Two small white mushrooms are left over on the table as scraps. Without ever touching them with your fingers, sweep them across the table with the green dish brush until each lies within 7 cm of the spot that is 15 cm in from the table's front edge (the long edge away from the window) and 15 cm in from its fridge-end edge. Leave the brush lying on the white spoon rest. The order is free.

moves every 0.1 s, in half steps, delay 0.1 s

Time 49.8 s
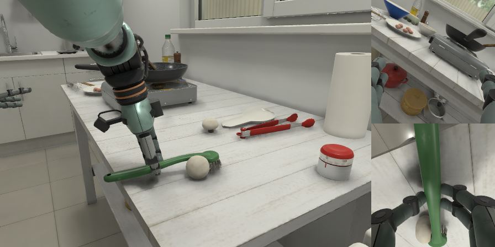C519 R485563372522597510478495597015t500483645i512516646m488516646e476478293 L351553485569507572567456440126t500575645i512426647m488426647e302505377

R495500464500510500500
R498500481
R499498494
hold
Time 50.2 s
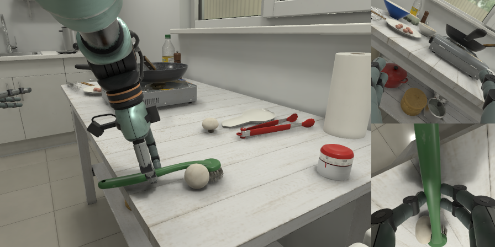C519 R484564366522597509484495599015t500483645i512516646m488516646e479471290 L351553485569507572567456440126t500575645i512426647m488426647e302505377

hold
R501478506
R501454516
R504434531
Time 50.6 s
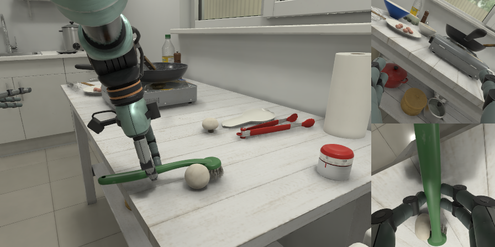C519 R484561367522597509484495599015t500483645i512516646m488516646e481470291 L351553485569507573567456440126t500575645i512426647m488426647e302505377

R505426546500496500500
R509442569500486500500
R512466590500476500500
R516486603500472500500
